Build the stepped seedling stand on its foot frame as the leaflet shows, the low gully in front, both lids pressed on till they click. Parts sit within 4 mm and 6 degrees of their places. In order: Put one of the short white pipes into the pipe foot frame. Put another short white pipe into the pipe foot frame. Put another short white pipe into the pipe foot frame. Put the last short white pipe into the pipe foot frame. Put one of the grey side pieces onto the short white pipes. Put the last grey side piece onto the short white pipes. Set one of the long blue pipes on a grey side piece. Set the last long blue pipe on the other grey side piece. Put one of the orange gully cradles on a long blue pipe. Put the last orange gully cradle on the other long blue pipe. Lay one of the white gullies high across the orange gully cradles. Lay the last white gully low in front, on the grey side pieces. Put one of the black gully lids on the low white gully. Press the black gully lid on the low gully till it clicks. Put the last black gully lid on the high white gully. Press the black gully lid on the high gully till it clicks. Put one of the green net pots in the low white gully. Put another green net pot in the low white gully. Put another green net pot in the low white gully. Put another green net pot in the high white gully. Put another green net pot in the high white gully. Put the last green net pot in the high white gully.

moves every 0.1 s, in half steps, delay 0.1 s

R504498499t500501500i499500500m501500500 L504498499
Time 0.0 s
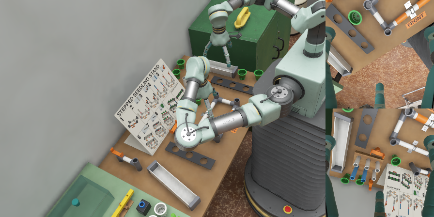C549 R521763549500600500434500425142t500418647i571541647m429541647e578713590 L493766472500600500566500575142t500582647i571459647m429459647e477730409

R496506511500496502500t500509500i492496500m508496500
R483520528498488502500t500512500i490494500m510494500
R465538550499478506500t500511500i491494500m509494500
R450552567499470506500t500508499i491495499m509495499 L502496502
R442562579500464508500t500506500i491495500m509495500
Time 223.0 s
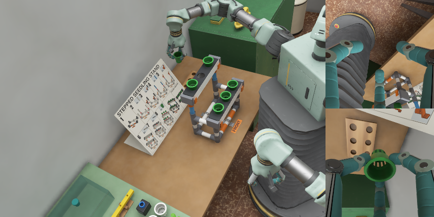C549 R467770569490599505435490576036t500474647i522513646m476514646e535726597 L537765380498600506416502446062t500539646i534481646m466480646e589728333

R548410398499486498500
R550414394500484500500
R550418391500484500500
R551424388500484500500
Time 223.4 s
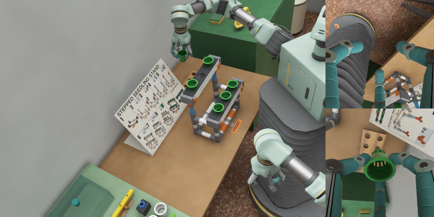C549 R475755552490599504429490570036t500474647i522513646m476514646e533720594 L537765380498600506416502446062t500539646i534481646m466480646e589728333

R554430386499484498500
R555436385499484498500
R556442382499484498500
R556448382500482500500
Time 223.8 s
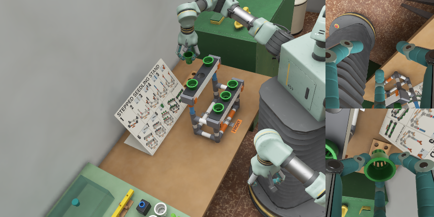C549 R483744534490599503423490563036t500474647i522513646m476514646e527711587 L537765380498600506416502446062t500539646i534481646m466480646e589728333

R554462386500482500500
R550476394500484500500
R539500419
R527518444499492498500
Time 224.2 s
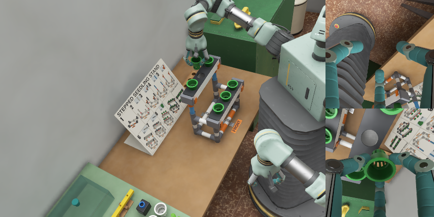C549 R492738515489599503418490556036t500474647i522513646m476514646e520704578 L537765380498600506416502446062t500539646i534481646m466480646e589728333

R516522472
hold
hold
hold
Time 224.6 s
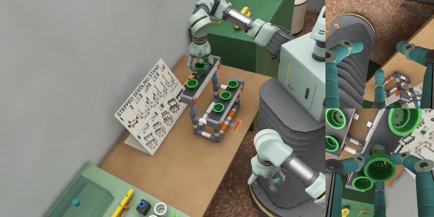C549 R494742510490599502416490554036t500474647i522513646m476514646e517704574 L537765380498600506416502446062t500539646i534481646m466480646e589728333

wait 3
R501498502
hold
R501498502
R501498502
hold
hold
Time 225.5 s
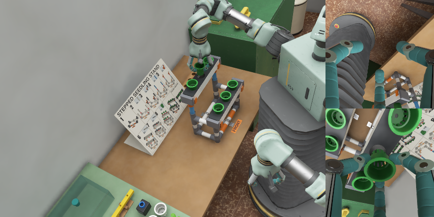C549 R494742510490599502416491554036t500474647i522513646m476514646e517704574 L537765380498600506416502446062t500539646i534481646m466480646e589728333

R503502500500500497500
R500506500501500494500
R500508500501500492500
R500512500501500492500
R500522500
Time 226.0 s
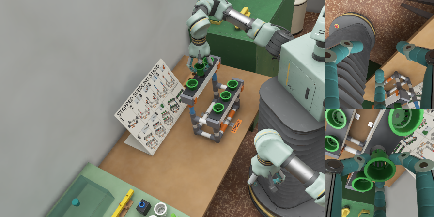C549 R494743510492600502416493554036t500474647i522513646m476514646e516705574 L537765380498600506416502446062t500539646i534481646m466480646e589728333

R503534500
R503538500
R503536500500500500500
R503524500
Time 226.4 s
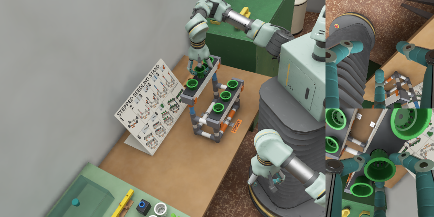C549 R494748510495600502416495554036t500474647i522513646m476514646e516707574 L537766380498600506416502446062t500539646i534481646m466480646e589728333

hold
hold
hold
Rt500505498i495497498m505497498
R501498502t500499500i499500500m501500500
